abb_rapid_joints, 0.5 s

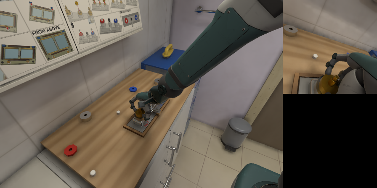R joints 20 14 132 -4 18, 509 -139 110, 10 16 -98, 83 -56 0, 17, tips 13 23 106, 32 68 107, 6 44 68. Torso joints 582. Base. Camera 268 228 553, 43 -67 -61, -85 -52 -2
MoveAbsJ [20.2,14.0,132.1,-4.2,17.6], vmax, fine, tool0;
g_MoveTo 17.2;
Set_thumb [12.9,23.4,106.1];
Set_index [32.2,67.6,107.3];
Set_middle [6.4,43.6,67.9];
Set_torso [581.5];
Set_base [0.0,0.0,0.0];

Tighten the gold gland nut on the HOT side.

MoveAbsJ [20.7,14.1,136.5,-13.6,36.0], vmax, fine, tool0;
g_MoveTo 1.2;
Set_thumb [22.1,46.3,97.3];
Set_index [22.0,46.8,94.3];
Set_middle [6.5,44.7,63.5];
Set_base [0.0,0.0,0.1];
